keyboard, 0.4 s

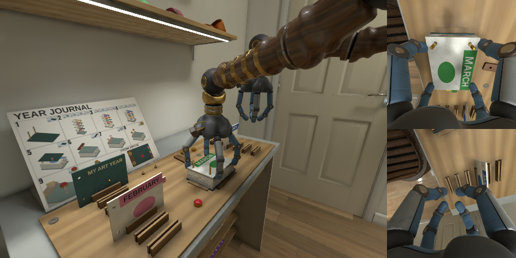R 257 181 751, 0 100 0, 19 0 98, 34, tips 0 -27 179, 27 0 179, 0 27 179, -27 0 178. L 66 306 576, 0 100 0, -99 0 -14, 150, tips 0 88 179, 80 -1 179, 2 -81 179, -83 2 179. Base. Camera 1168, 0 30 95, 100 1 0

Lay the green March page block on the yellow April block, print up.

L> r2 w1 x15 thumb 0 5 -1 index 7 -4 0 middle 4 -6 0 ring -7 6 0
